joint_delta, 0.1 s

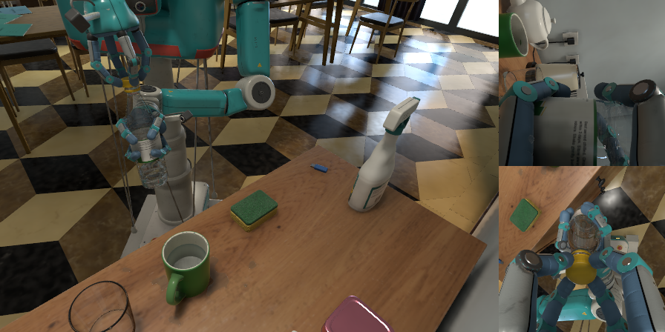R joints 102 14 -74 71 96 -80 -145, 456 103 302, 11 17 -98, -72 -67 -20, 24, tips 0 -20 122, 18 0 122, 0 18 122, -19 0 122. L joints 24 14 -56 100 -67 -80 -57, 510 128 193, 96 27 11, -26 61 75, 33, tips 0 25 120, 24 0 118, 0 -21 119, -19 0 118. Torso joints 527. Camera 964 330 544, -77 0 -64, -5 100 6

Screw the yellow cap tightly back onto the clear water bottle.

R498500499495500500495485t500524486i461508465m500463471r539509467 L500498500501501499494485t500486495i485500495m500520492r516500494
